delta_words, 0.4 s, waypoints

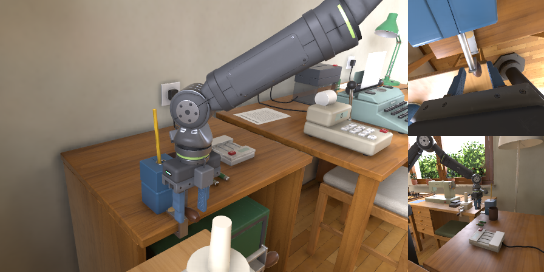R -11 379 521, 0 100 0, 75 0 66, 50. Camera 1169, 2 38 93, 100 -4 0

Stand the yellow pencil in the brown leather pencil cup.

R left 13 up 121 away 15 tipaway 5 tipleft 4 open 6
